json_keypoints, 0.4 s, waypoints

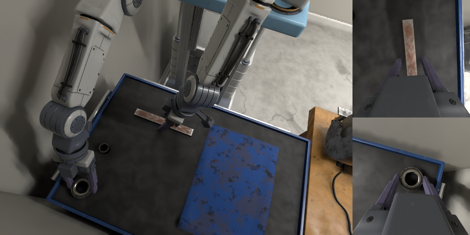R 984 -166 17, 41 8 -91, 18 -98 0, 56. L 716 -33 15, 0 -34 -94, -100 0 0, 50. Camera 981 62 629, -43 -9 -90, -35 93 7
{"right": {"points": [933.9, -175.8, 125.4, 976.8, -129.0, 16.7, 990.2, -203.9, 16.4]}, "left": {"points": [716.1, 8.0, 128.3, 681.6, -33.2, 15.5, 751.2, -32.9, 15.5]}}

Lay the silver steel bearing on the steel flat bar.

{"right": {"points": [869.4, -136.7, 170.2, 900.2, -84.7, 61.4, 929.9, -144.1, 61.7]}, "left": {"points": [716.2, 73.9, 189.9, 681.3, 36.7, 75.9, 750.9, 37.0, 75.7]}}
